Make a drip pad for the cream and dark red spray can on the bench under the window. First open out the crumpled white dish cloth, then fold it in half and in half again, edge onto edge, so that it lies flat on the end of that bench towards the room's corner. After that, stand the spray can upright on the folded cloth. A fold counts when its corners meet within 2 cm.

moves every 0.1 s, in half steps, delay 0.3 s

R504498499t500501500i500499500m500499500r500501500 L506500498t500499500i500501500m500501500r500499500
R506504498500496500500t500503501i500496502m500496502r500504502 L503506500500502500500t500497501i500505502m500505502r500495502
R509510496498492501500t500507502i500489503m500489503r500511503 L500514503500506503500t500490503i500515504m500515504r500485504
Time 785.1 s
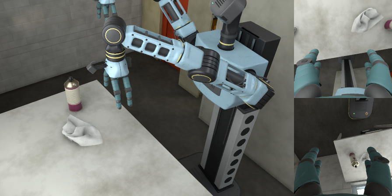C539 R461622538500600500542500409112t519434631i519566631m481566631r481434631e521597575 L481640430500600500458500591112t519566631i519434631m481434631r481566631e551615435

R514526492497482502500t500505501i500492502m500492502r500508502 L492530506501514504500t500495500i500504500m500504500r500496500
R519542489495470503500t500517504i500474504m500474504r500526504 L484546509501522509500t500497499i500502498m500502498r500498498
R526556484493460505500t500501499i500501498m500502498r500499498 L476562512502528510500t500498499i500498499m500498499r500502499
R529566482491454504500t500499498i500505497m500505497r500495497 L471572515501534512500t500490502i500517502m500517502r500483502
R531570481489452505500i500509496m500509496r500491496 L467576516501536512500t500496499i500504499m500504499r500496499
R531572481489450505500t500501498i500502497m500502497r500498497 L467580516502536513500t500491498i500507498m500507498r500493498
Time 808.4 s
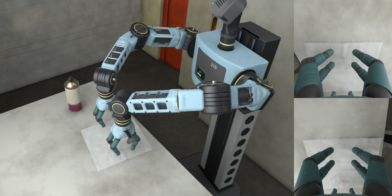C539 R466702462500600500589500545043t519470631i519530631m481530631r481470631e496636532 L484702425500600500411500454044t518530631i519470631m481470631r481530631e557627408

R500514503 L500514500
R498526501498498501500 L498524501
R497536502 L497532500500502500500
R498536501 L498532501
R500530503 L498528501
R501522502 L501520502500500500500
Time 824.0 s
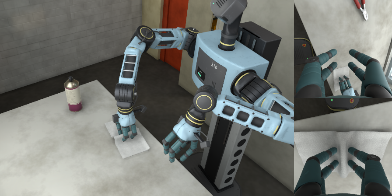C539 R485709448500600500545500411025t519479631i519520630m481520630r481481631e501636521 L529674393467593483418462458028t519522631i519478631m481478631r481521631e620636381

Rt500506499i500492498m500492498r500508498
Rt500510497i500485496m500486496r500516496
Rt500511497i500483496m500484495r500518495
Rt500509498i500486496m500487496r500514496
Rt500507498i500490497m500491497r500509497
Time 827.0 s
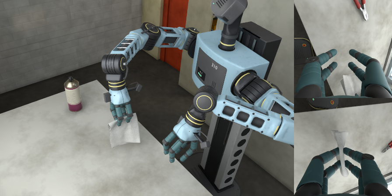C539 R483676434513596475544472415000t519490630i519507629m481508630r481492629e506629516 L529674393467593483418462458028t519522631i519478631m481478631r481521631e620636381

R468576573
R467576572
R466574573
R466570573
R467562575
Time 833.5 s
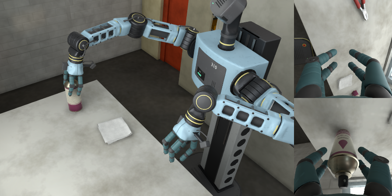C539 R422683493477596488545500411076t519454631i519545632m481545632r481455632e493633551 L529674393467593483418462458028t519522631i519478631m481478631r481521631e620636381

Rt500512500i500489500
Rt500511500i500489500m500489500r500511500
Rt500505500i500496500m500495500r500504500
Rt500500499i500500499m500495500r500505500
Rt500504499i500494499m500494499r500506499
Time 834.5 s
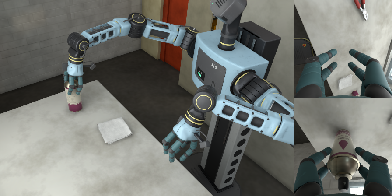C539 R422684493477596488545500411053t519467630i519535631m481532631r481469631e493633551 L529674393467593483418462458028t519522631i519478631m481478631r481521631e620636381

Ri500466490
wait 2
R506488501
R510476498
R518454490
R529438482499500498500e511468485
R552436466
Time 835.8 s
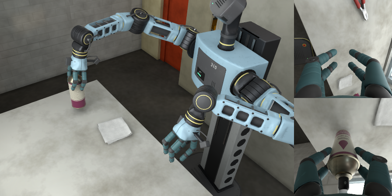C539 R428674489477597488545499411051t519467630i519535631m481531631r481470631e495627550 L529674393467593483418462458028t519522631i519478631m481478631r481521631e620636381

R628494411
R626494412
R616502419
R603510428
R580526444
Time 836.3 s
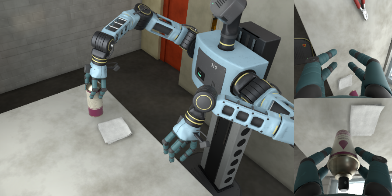C539 R453671470477597488545500411051t519467630i519535631m481531631r481470631e498621548 L529674393467593483418463457028t519522631i519478631m481478631r481521631e620636381

R558536461
R536538478
R522532490
R512518496500500500500
R507508500
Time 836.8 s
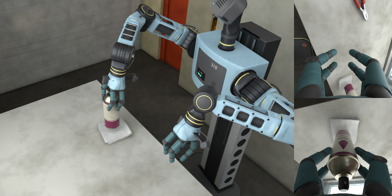C539 R471675457477597488545500411051t519467630i519535631m481531631r481471631e500619539 L529674393467593483418462457028t519522631i519478631m481478631r481521631e620636381

hold
hold
hold
hold
hold
R501496504
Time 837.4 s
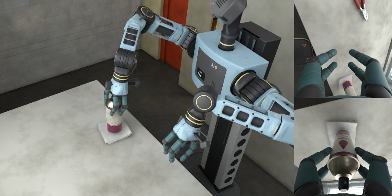C539 R472679456477597488545500411051t519467630i519535631m481531631r481471631e500620538 L529674393467593483418462458028t519522631i519478631m481478631r481521631e620636381

hold
R502496506
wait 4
R501498502
R501502502
R502506503
R502508503
R502510503
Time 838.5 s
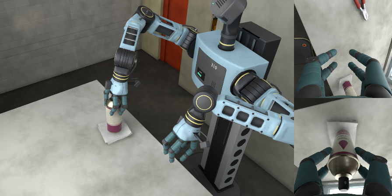C539 R472679456477597488545500411051t519467630i519535631m481531631r481471631e500620538 L529674393467593483418462458028t519522631i519478631m481478631r481521631e620636381

R501510504
R501510504
R501510504
R502510503
R502510503
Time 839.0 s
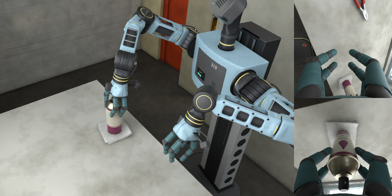C539 R472682456477597488545500411051t519467630i519535631m481531631r481471631e500621538 L529674393467593483418462458028t519522631i519478631m481478631r481521631e620636381

R502508503
R502496503
hold
Ri501466489m501469489r501529490
Rt499522495i501466489m501469489r501529490
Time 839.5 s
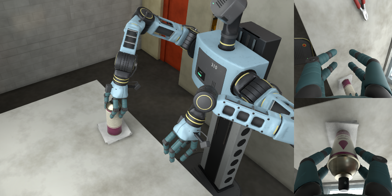C539 R472683456477597488545500411051t519467630i519535631m481531631r481471631e499621538 L529674393467593483418462458028t519522631i519478631m481478631r481521631e620636381

Ri501466489m501469489r501529490
Ri501466489m501469489r501529490
R502500503t500513498i501479496m501481496r501518496
Rt500502500i500496500m500497500r500503500
Rt500498500i500502500m500502500r500498500
Rt500497500i500504500m500504500r500496500
Rt500493500i500507500m500508500r500490500
Rt500483500i500516499m500518499r500480499
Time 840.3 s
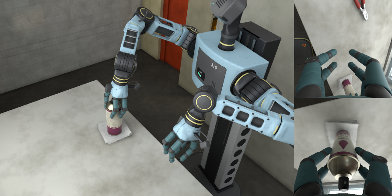C539 R472683456477597488545500411053t519467630i519535631m481532631r481470631e499621538 L529674393467593483418462458028t519522631i519478631m481478631r481521631e620636381

Rt500487500i500511500m500515500r500484500
Rm500509500r500490500
Rt500499500i500501500r500497500
hold
R501494502t500500501i500501500m500501500
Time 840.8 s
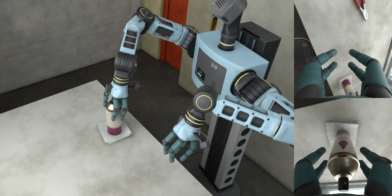C539 R472683456477597488545500411082t519451631i519549631m481548631r481452631e499621538 L529674393467593483418462457028t519522631i519478631m481478631r481521631e620636381

R502484503i500501500
R503466505t500498500i500503500m500503500r500498500
R507440507i500502500m500502500
R510420508t500496500i500503500m500504500r500496500
R517406510
R529404517i500503500r500497500
R550410526i500502500
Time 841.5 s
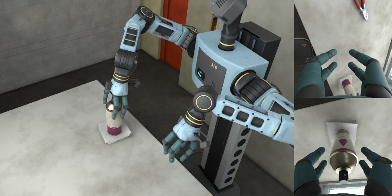C539 R473680456477597488545500411085t519450631i519551631m481551631r481450631e500620538 L529674393467593483418462457028t519522631i519478631m481478631r481521631e620636381

R570422537
R585432545
R585444548
R572458540
R552472529
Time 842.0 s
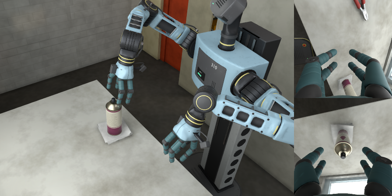C539 R479661460477597488545500411092t519446631i519554631m481554631r481446631e503612542 L529674393467593483418463457028t519522631i519478631m481478631r481521631e620636381

hold
hold
hold
hold
hold
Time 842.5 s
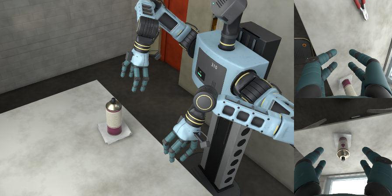C539 R492653466477596488545500411092t519446631i519554631m481554631r481446631e506607549 L529674393467593483418462457028t519522631i519478631m481478631r481521631e620636381

hold
hold
hold
hold
hold
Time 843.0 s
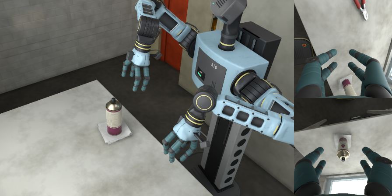C539 R492653466477597488545500411092t519446631i519554631m481554631r481446631e507607549 L529674393467593483418462458028t519522631i519478631m481478631r481521631e620636381

hold
hold
hold
hold
hold
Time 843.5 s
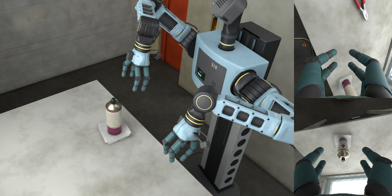C539 R492653466477597488545500411092t519446631i519554631m481554631r481446631e506607549 L529674393467593483418462458028t519522631i519478631m481478631r481521631e620636381

done
